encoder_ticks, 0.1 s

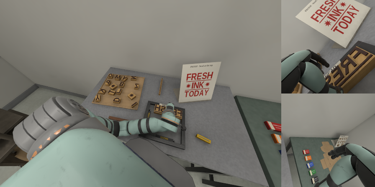R joints 154 78 -109 95 -128 131 -154, 399 -305 1459, 0 0 -100, 77 -64 0, 81, tips 13 -10 103, 18 89 104, 3 90 105. L joints 14 9 -47 114 3 -116 100, 402 73 929, 26 10 -96, -91 -31 -28, 36, tips 13 -6 105, 13 -73 105, 6 -37 62. Torso joints 348. Base. Head 35 50. Camera 72 43 1473, 50 37 -78, 58 -81 -2
3799,2941,807,3131,596,3542,301,81,13,-10,103,18,89,104,3,90,105,2211,2149,1517,3346,2087,733,3191,36,13,-6,105,13,-73,105,6,-37,62,348,0,0,2048,2451,2617

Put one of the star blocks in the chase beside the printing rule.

3799,2941,807,3131,596,3542,301,81,13,-10,103,18,89,104,3,90,105,2209,2145,1522,3350,2087,725,3189,37,13,-6,105,13,-73,105,6,-37,62,348,0,0,2048,2451,2617
